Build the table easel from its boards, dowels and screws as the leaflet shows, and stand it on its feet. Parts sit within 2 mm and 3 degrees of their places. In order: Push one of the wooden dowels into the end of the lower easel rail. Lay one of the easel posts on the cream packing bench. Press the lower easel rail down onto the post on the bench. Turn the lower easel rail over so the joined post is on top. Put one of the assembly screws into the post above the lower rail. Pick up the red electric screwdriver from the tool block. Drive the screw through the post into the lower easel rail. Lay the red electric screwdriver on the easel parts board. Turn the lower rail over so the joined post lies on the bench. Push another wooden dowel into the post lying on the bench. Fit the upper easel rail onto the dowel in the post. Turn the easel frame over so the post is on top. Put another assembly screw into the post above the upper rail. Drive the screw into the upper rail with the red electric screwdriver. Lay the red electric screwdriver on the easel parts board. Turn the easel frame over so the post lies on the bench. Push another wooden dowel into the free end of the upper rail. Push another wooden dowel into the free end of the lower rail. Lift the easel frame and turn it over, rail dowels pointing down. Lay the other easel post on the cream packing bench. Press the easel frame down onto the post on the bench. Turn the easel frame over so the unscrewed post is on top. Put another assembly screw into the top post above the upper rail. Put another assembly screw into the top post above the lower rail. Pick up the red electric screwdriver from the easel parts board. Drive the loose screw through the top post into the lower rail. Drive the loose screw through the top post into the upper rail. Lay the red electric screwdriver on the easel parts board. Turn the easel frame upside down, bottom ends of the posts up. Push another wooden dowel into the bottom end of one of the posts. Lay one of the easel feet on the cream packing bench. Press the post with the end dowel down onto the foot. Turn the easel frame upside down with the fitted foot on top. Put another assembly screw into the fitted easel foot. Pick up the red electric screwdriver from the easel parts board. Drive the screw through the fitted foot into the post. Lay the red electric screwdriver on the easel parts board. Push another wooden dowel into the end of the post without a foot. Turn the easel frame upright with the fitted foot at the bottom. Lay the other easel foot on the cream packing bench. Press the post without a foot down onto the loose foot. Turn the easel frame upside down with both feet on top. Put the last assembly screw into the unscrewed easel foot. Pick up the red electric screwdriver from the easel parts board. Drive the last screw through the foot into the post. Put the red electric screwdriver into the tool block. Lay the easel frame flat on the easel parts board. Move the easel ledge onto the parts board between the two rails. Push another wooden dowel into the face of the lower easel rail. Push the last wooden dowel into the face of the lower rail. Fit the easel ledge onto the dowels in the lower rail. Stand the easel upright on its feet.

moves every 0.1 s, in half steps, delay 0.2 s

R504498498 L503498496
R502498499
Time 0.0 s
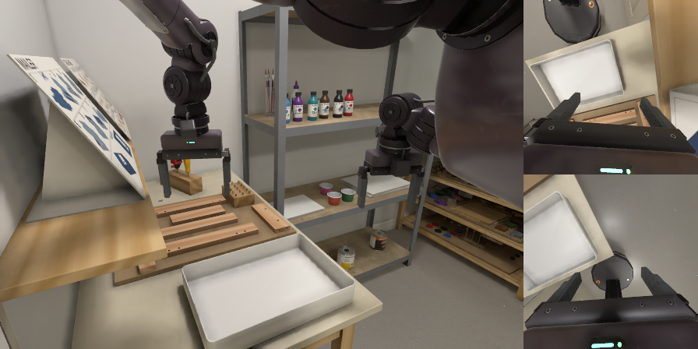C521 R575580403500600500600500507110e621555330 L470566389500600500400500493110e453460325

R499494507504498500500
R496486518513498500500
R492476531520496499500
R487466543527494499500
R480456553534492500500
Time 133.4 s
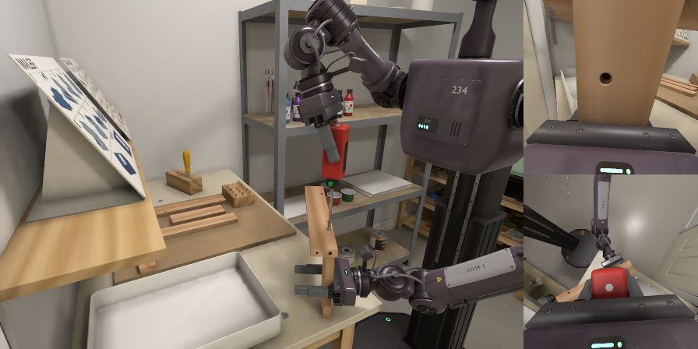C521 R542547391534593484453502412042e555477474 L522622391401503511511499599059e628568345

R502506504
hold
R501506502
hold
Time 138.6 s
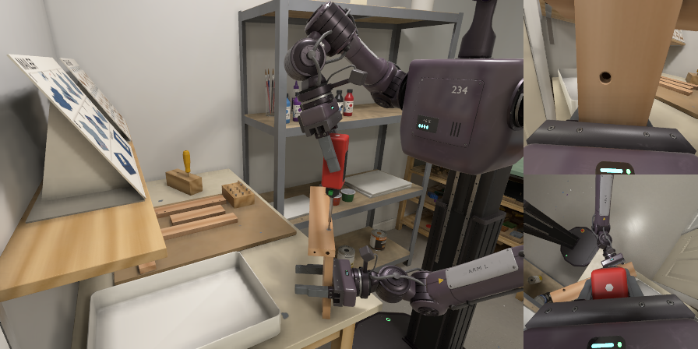C521 R542552391534593485455502410042e553480474 L522622391401503513513499599059e628568345

hold
hold
R501510502
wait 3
R501512502
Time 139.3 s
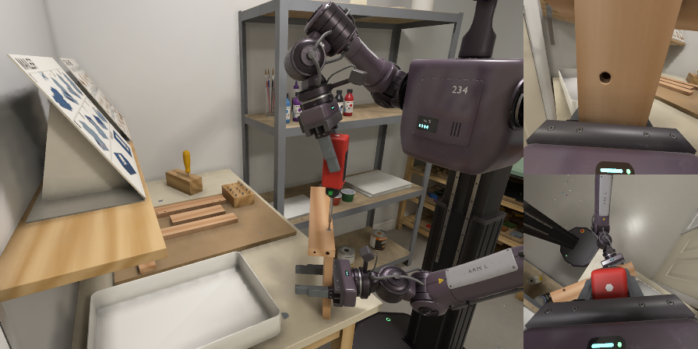C521 R542552391534593485455502411042e553480474 L522622391401503513513500599059e628568345

hold
hold
R499514503
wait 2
R501516502
hold
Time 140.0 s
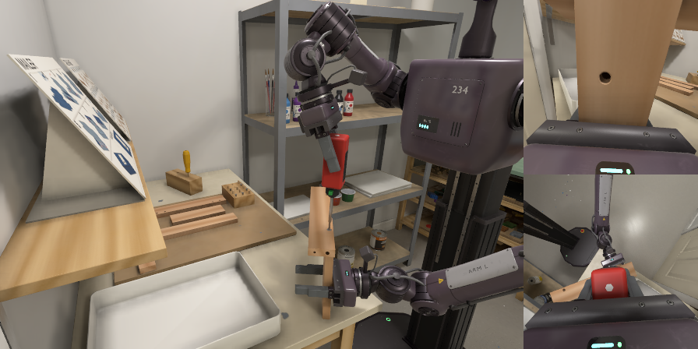C521 R542552391534593485455502411042e553480474 L522622391401502513513500599059e628568345

hold
hold
R501518502
hold
hold
R499520503
hold
hold
R501522502
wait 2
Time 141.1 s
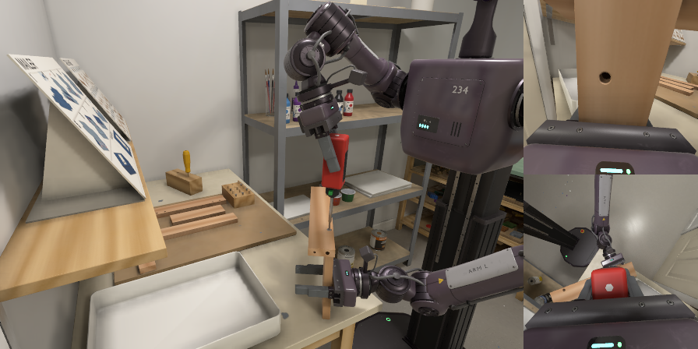C521 R542552391534593485455502411042e553480474 L522622391401503513513500599059e628568345

R501524502
hold
hold
hold
R499526503
hold
hold
R501528502
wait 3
R501530502
R501532502
R501534502
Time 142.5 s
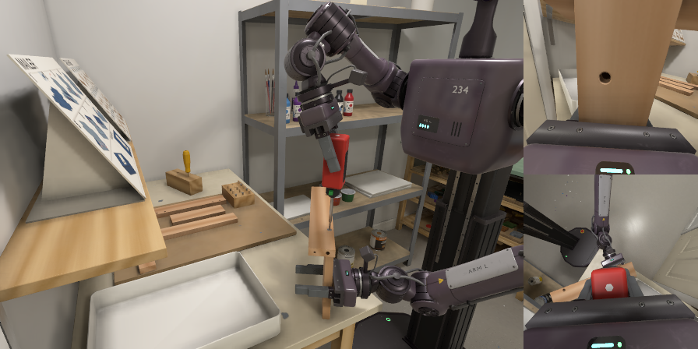C521 R542552391534593485455502411042e553480474 L523622391401502513513500599059e628568345

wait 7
R499528503
R499518503
R501498502
R501474502
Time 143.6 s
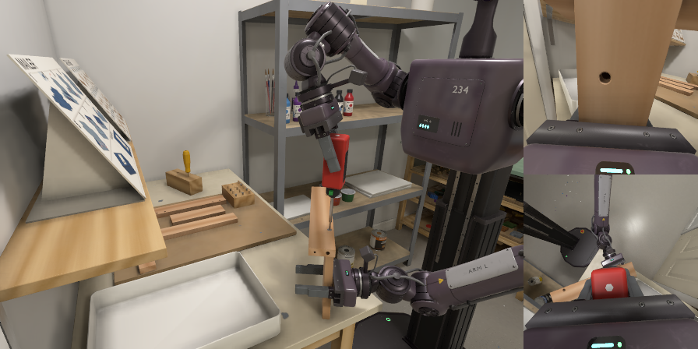C521 R542552391534593485455502411042e553480474 L522622391401503513513500599059e628568345

R500446504500508500500
R502424512498506501500
R501438531493492504500
R495458550484482508500
